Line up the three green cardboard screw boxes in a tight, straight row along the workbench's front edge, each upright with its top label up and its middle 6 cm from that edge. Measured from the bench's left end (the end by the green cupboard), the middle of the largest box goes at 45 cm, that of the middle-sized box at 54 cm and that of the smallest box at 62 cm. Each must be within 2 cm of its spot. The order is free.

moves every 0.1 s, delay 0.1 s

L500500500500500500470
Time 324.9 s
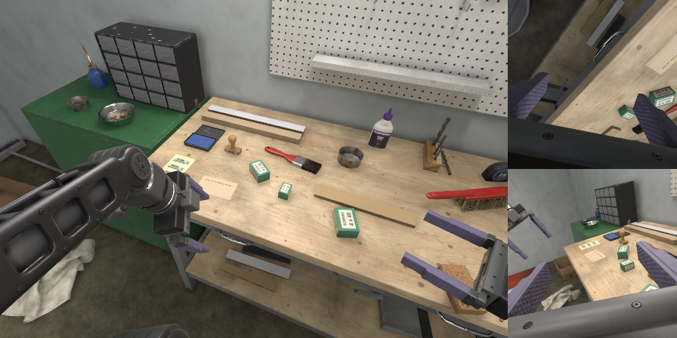C544 R575612323426507566567499575110e609571204 L472631343529590531491470595110e441549241

L508501503500504498500
R499499500 L522502507499511496500
L535504512497518495500
L544506514497522494500
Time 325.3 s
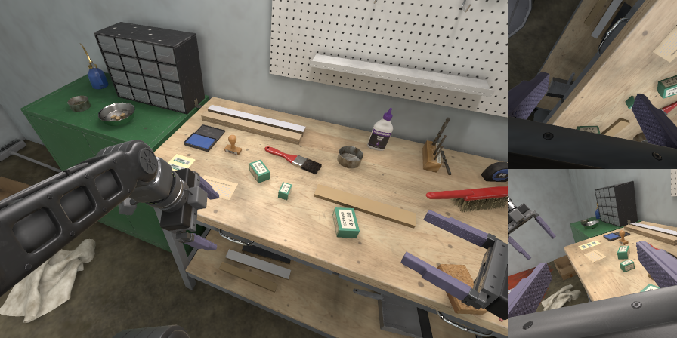C544 R575612324426507567567499575110e609571204 L481632346538589524505472596099e437547251

L548508514497523496500
L548510513498522498500
L548512512499522501500
L547513511501522503500
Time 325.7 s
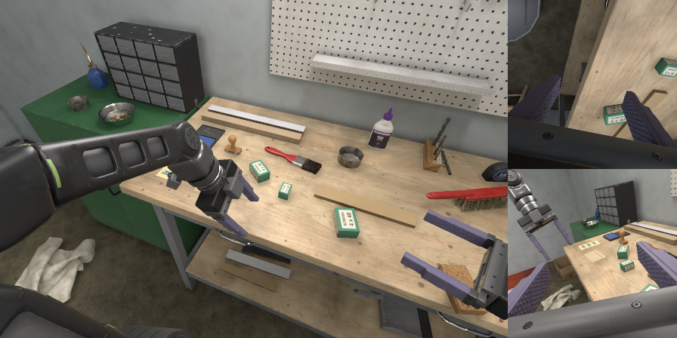C544 R575612323426507567567499574110e609571204 L505637352544590504541476588080e438544277

L547515509502521505500
L546516509504521507500
L546516509506522509500
L545515508508522511500
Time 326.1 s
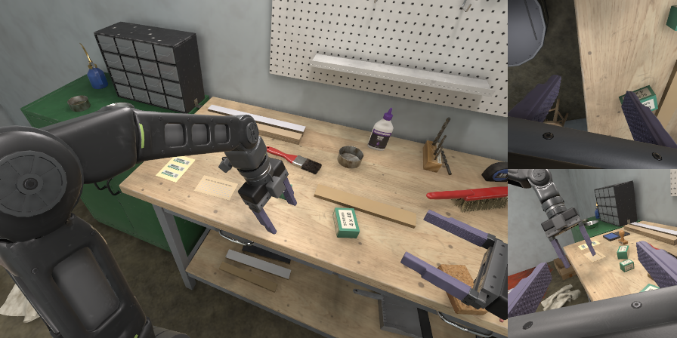C544 R575612323426507567567499574110e608571204 L523644356535594496567478571080e447547300

L545514508511523512500
L545513509513523513500
L544511509516523513500
L544508509518524513500
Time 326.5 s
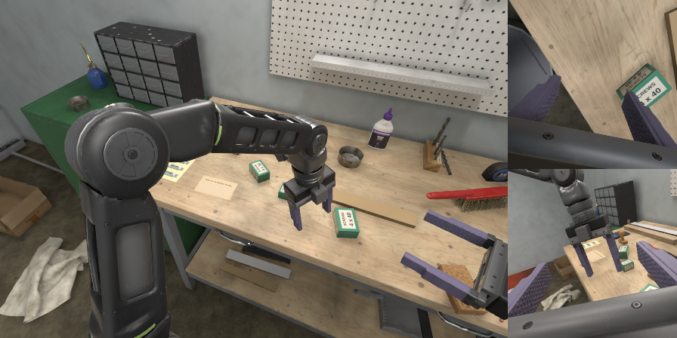C544 R575612323426507567567500574110e608571203 L542650360515599505591484539080e465553314

L543505508518523512500
L541503507519522511500
L536500505518520510500
L529498503515516508500
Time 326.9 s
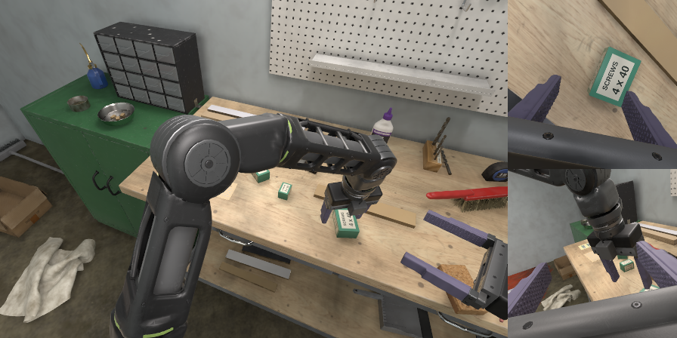C544 R574612323426507567567499575110e608571203 L561652363503596527600496504080e485558315

L518498502510510504500
L506498501
hold
hold
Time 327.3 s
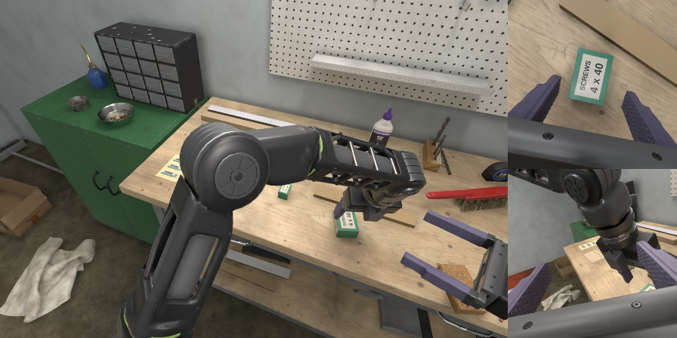C544 R574612323426507566567499575110e608571204 L566652363502594535600500495080e489558314

L499499500
hold
L499502501
L498513505501500500500
L497524509
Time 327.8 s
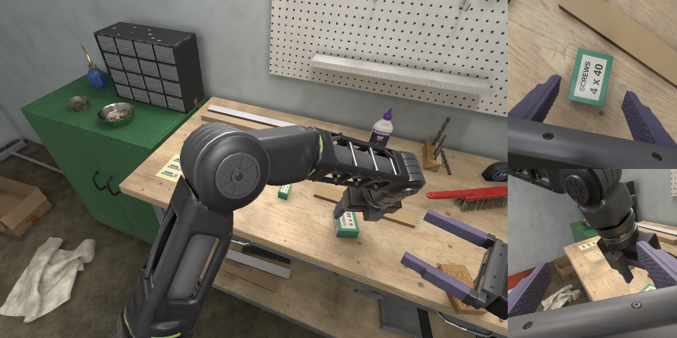C544 R574612323426507566567499575110e608571204 L566654364502593536600500495080e490559315

L498528511500501500500
L499527510500501500482
L499521508
L499513505
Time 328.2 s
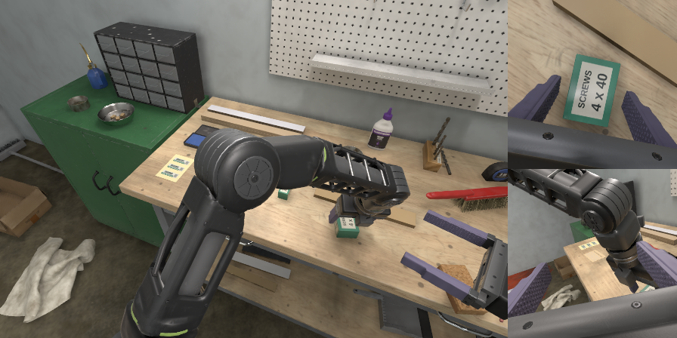C544 R574612323426507567567500575110e608571203 L566666369501593536600501494080e494564318

L499506502
hold
hold
L498499499500500500486
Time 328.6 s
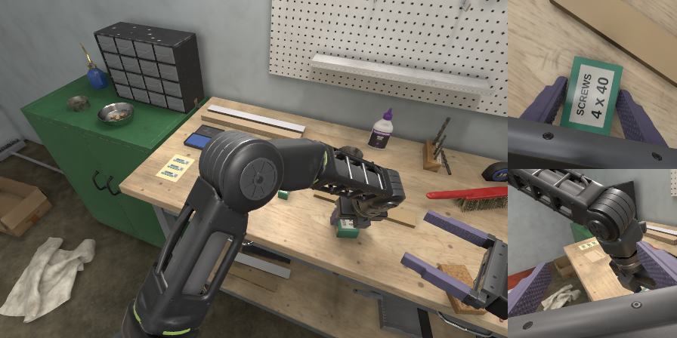C544 R574612323426507566567499575110e608571204 L566668369502593536600500494062e494565318

hold
L499499500
hold
L499497500
L499491499
L499482499
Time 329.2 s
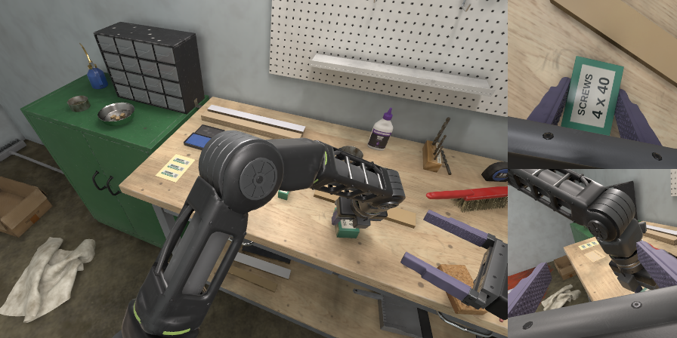C544 R574612323426507566567500575110e608571203 L565667369502593536600501494055e494564318

L499475499
L499474499
L499483499
hold
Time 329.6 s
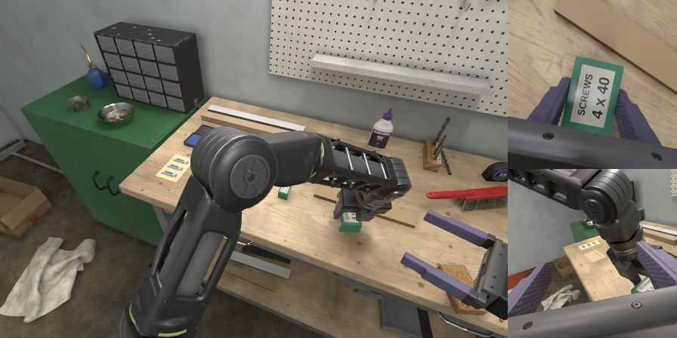C544 R574612323426507566567499575110e608571204 L566658369502593536600500494055e491562316

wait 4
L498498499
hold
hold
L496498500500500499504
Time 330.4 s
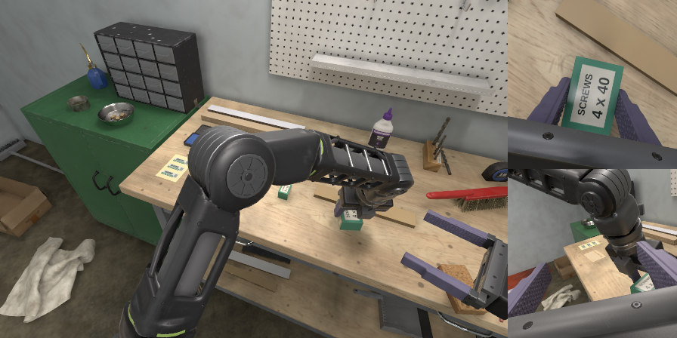C544 R574612323426507566567499575110e608571203 L565658369502593536600500494055e491561316

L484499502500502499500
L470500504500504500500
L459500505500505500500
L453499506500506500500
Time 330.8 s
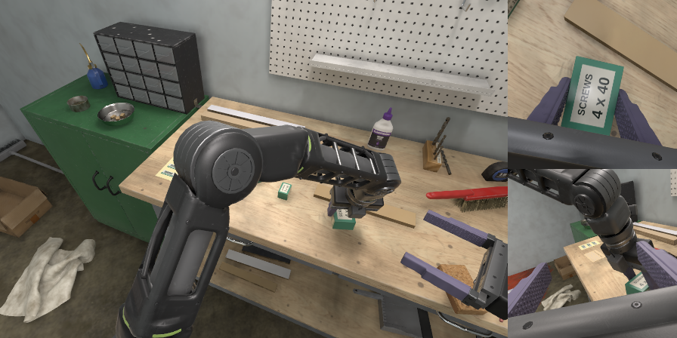C544 R574612323426507566567499575110e608571203 L557658371504593536599500490055e482557316

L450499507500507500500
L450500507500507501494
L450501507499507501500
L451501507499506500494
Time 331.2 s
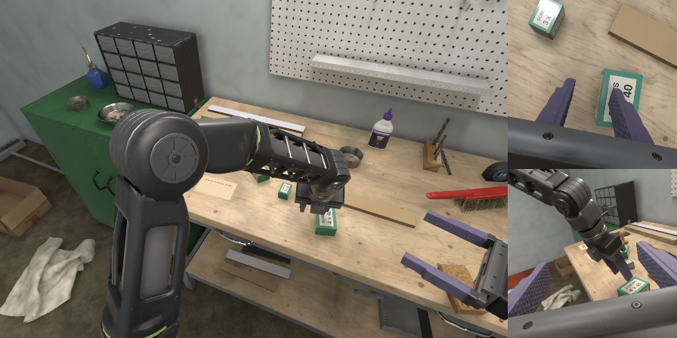C544 R575612323426507566567499575110e608571204 L536658374508593536598500479043e466551312

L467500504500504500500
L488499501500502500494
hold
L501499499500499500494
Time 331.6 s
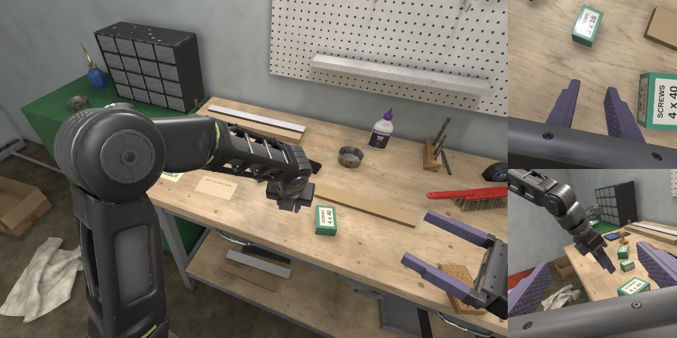C544 R575612323426507566567499575110e609571204 L525658376510593535597499474031e460550310

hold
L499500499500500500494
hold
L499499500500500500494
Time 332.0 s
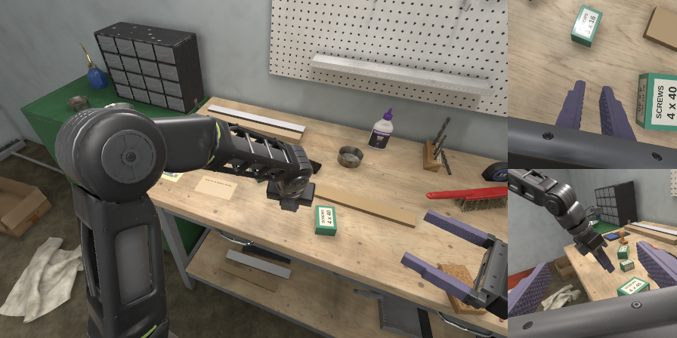C544 R575612323426507566567499575110e608571204 L525659376510593535597500474019e460550310

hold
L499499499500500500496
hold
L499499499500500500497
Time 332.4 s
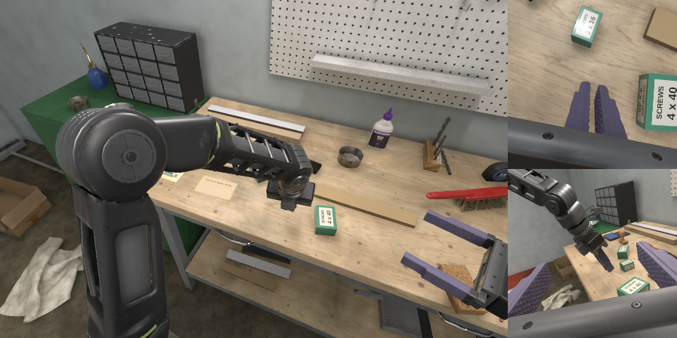C544 R575612323426507566567499575110e608571204 L525658376509593535597500474008e460550310

hold
L503498498500499500540
L512496494500498500540
L522493490500497500540
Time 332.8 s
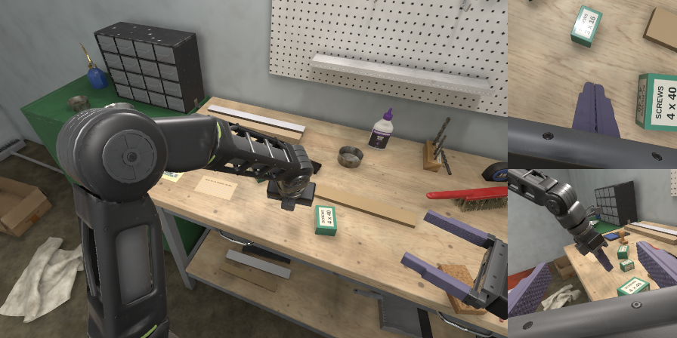C544 R575612323426507566567499575110e608571204 L526658375509593535597500475000e462550310

L530489487500495500540
L534488484499494500540
L534489484499495500540
L532492487500496500540
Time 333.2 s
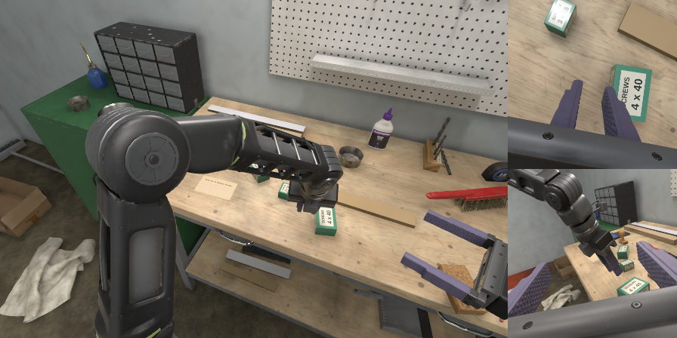C544 R575612323426507567567499575110e608571204 L540654369506594534598500483036e470551311

L526496490500496500539
L517500494500497500500
L507500497
hold
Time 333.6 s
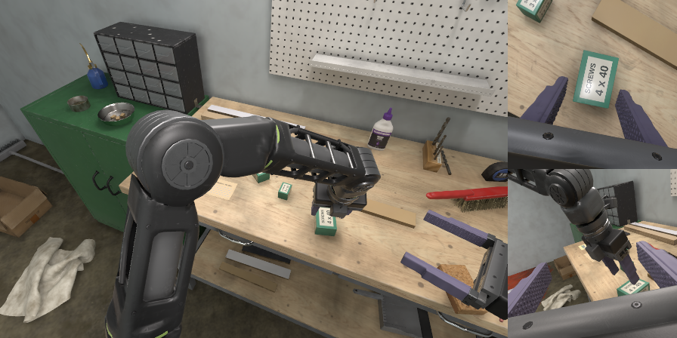C544 R574612323426507567567500575110e608571204 L550653366504594534599500487072e477553312

hold
L498500500
L499500500
L499500500
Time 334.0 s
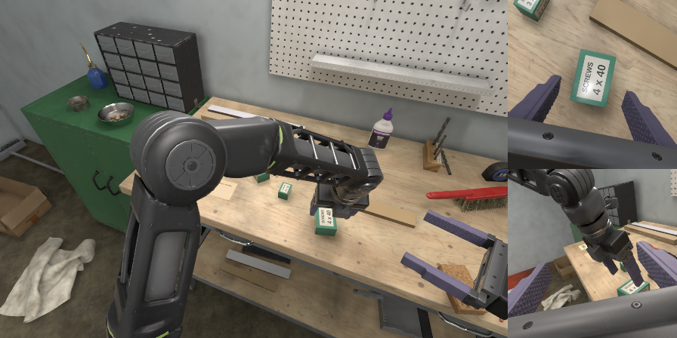C544 R574612323426507566567499575110e608571204 L550653366504594535599500487080e477553312

L499509504
L500520508
L501527510
L500527510500500499482
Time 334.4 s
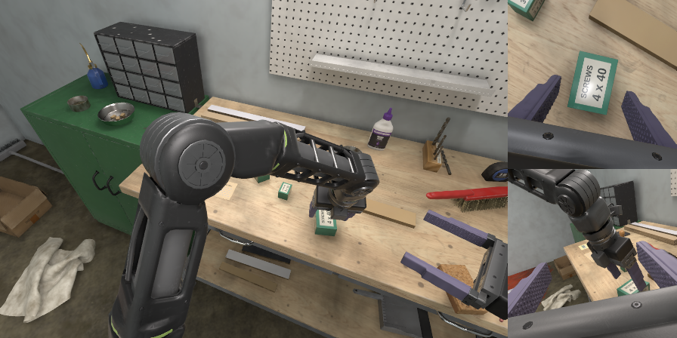C544 R575612323426507567567500575110e608571204 L551661369504594534599500487080e480556315

L499521508
L499514506
L499508503500500500500
hold
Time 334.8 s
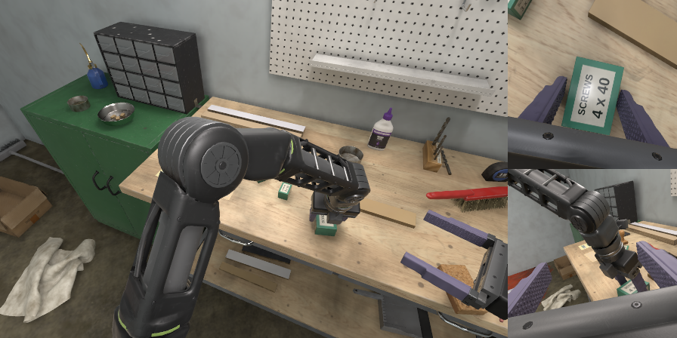C544 R574612323426507567567499575110e608571203 L551668372504594534599500488062e483559318

L499500499
L499499499500500500489
hold
hold
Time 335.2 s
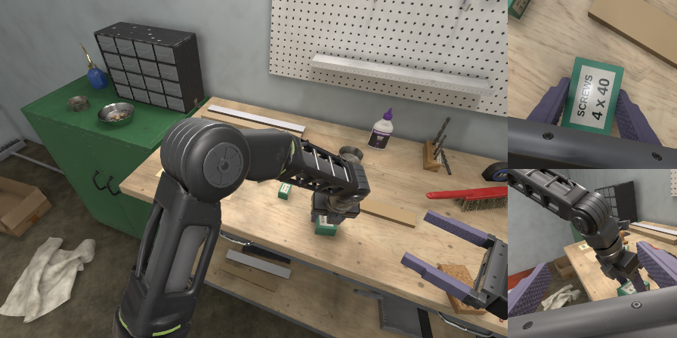C544 R574612323426507566567499575110e608571204 L551668372504594534599500488055e483559318

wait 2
L499493500
L499485500
L499477499
L498473499
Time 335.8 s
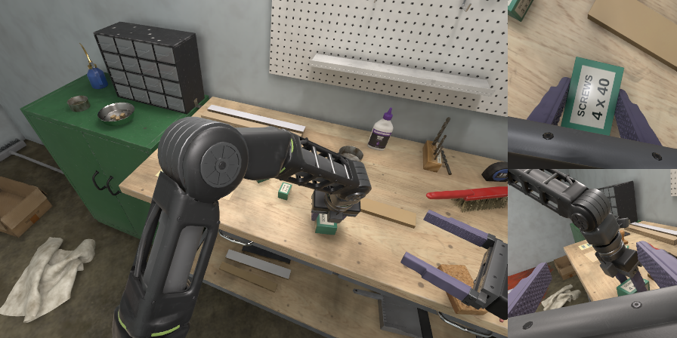C544 R574612323426507566567500575110e608571203 L551664372504594534599500488055e481557316

L499480499
L499491500
hold
hold
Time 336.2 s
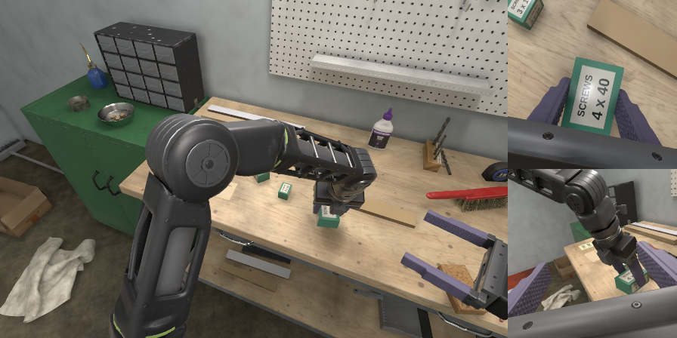C544 R574612323426507566567499575110e608571204 L551658372504594534599500487055e480556315

L485500501500502500504
L470501503500504500500
L459499506500505499500
L455498506500506500500
